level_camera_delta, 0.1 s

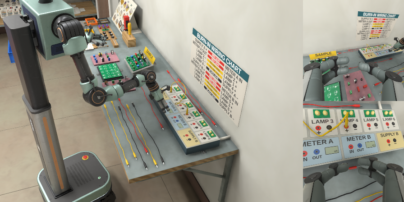R 82 1088 1409, 44 89 -11, 19 -21 -96, 18, tips 0 -18 129, 12 17 130, -12 17 131. L -295 874 1845, 94 33 -1, -1 0 -100, 18, tips 0 18 130, 12 -17 130, -12 -17 130. Base. Camera 1197, 0 59 81, 100 0 0

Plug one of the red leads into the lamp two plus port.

R492532483492502501500t500500500i500500500m500500500 L500500500500500500501t500501499i500500500m500500500 B500500500
